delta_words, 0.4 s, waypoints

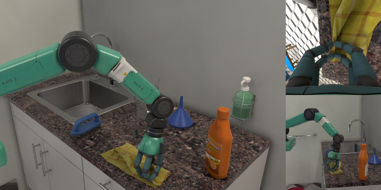R 15 611 736, -16 97 -20, 62 26 74, 0, tips 18 -6 145, 18 10 145, -18 9 146, -18 -5 143. Camera 636, 0 39 92, 100 -1 0

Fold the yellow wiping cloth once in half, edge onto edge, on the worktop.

R right 1 down 3 away 3 tipaway 0t500508496i500492497m500494498r500508496
